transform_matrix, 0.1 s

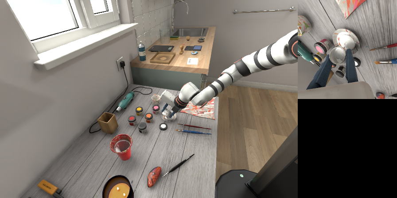R 350 -475 792, 28 -34 -90, -51 74 -44, 42. Camera 632 22 1345, -25 -76 -60, -92 38 -9
matrix: -0.815 -0.506 0.281 0.350 -0.578 0.740 -0.343 -0.475 -0.034 -0.442 -0.896 0.792; gripper: 0.042

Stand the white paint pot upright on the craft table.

matrix: -0.682 -0.681 0.266 0.343 -0.729 0.604 -0.324 -0.477 0.060 -0.415 -0.908 0.795; gripper: 0.037
